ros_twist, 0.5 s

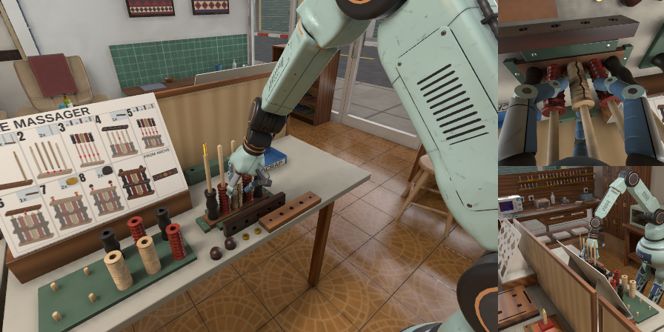R 544 -2 915, 33 16 -93, 51 80 32, 45, tips 0 -31 146, 26 15 145, -26 15 146. Base. Camera 31 322 1360, 69 -50 -53, -59 -80 -2

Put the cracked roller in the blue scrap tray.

twist: {linear: {x: 0.008, y: -0.001, z: 0.001}, angular: {x: 0.00, y: 0.00, z: 0.00}}
gripper: {position: 0.035}
thumb: {thumb_x: 0.000, thumb_y: 0.009, thumb_z: -0.002}
index: {index_x: -0.012, index_y: -0.008, index_z: -0.002}
middle: {middle_x: 0.012, middle_y: -0.007, middle_z: -0.002}
cmd_vel: {linear: {x: 0.000, y: 0.000}, angular: {z: 0.000}}
